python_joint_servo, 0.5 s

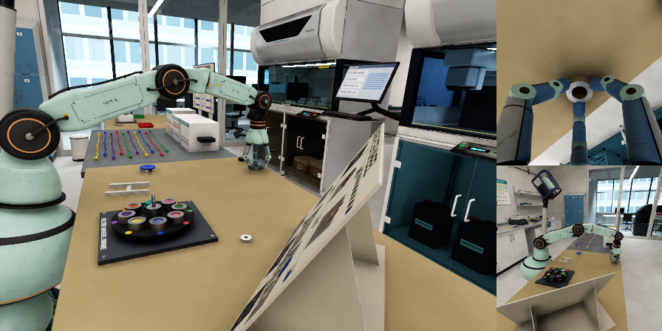R joints 5 54 41 1 74 1, 661 -58 18, 1 0 -100, 99 -11 0, 28, tips 0 -22 145, 19 12 146, -19 11 145. Torso joints 232. Base. Camera -86 -878 328, 63 73 -27, 76 -65 4
arm.servo_j([0.088, 0.949, 0.723, 0.020, 1.297, 0.016])
arm.gripper.move(0.028)
arm.move_thumb(0.000, -0.022, 0.145)
arm.move_index(0.019, 0.012, 0.146)
arm.move_middle(-0.019, 0.011, 0.145)
torso.move(0.232)
base.move(0.000, 0.000, 0.000)

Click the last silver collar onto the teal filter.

arm.servo_j([0.131, 0.689, 1.141, 0.029, 1.139, -0.115])
arm.gripper.move(0.013)
arm.move_thumb(0.000, 0.006, 0.129)
arm.move_index(-0.016, -0.009, 0.118)
arm.move_middle(0.015, -0.009, 0.120)
